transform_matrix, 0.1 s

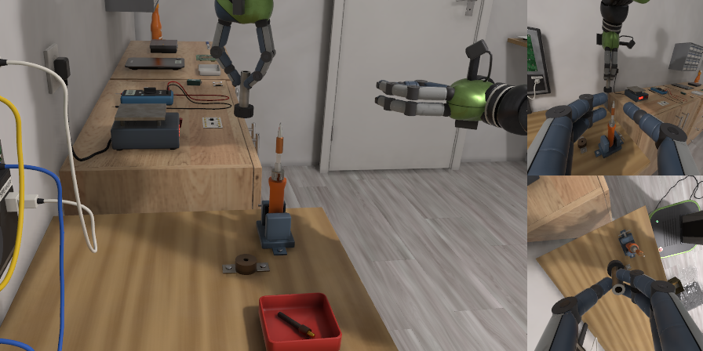R 581 -64 299, -1 1 -100, -99 17 1, 4, tips 0 -11 145, 12 10 146, -12 11 147. L 357 -4 301, 93 -37 -2, -37 -93 -1, 22, tips 0 20 146, 12 -19 147, -12 -19 146. Camera 543 773 491, 0 -92 -40, -100 -1 4
right matrix: -0.168 -0.986 -0.012 0.581 -0.986 0.168 0.006 -0.064 -0.004 0.012 -1.000 0.299; gripper: 0.004; thumb: 0.000 -0.011 0.145; index: 0.012 0.010 0.146; middle: -0.012 0.011 0.147
left matrix: 0.014 -0.366 0.930 0.357 -0.018 -0.931 -0.366 -0.004 1.000 -0.011 -0.020 0.301; gripper: 0.022; thumb: 0.000 0.020 0.146; index: 0.012 -0.019 0.147; middle: -0.012 -0.019 0.146

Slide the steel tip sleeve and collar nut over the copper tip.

right matrix: -0.169 -0.985 -0.029 0.542 -0.986 0.168 0.023 -0.068 -0.017 0.032 -0.999 0.299; gripper: 0.000; thumb: 0.000 -0.003 0.142; index: 0.012 0.004 0.144; middle: -0.012 0.001 0.143
left matrix: 0.014 -0.366 0.931 0.356 -0.018 -0.931 -0.366 -0.005 1.000 -0.011 -0.020 0.301; index: 0.012 -0.019 0.146
